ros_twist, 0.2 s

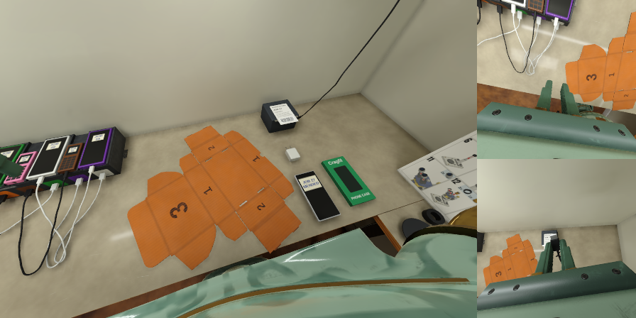R 543 -451 1267, 56 9 -82, 16 -99 0, 15. L 412 324 1035, 1 0 -100, 0 -100 0, 18. Base. Camera 175 -20 1267, 54 -16 -83, -28 -96 0

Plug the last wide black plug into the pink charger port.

right_twist: {linear: {x: -0.002, y: -0.001, z: 0.173}, angular: {x: 0.00, y: 0.00, z: 0.00}}
right_gripper: {position: 0.008}
left_twist: {linear: {x: 0.000, y: 0.000, z: 0.000}, angular: {x: 0.00, y: 0.00, z: 0.00}}
left_gripper: {position: 0.018}
cmd_vel: {linear: {x: 0.000, y: 0.000}, angular: {z: 0.00}}
